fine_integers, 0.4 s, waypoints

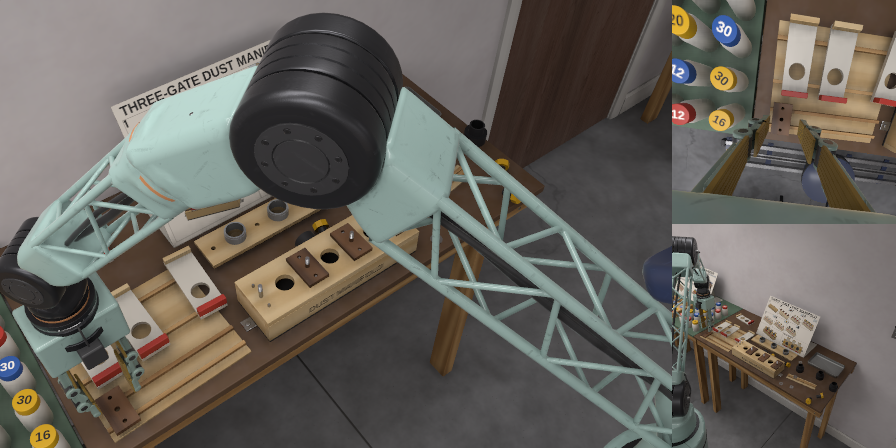R 687 531 86, -1 -2 -100, 1 -100 2, 57. Camera 69 573 1117, 50 -40 -77, -61 -79 1
68666,53106,8622,31219,207,-105,5692

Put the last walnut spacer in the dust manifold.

68638,53524,3924,31493,358,10,5691
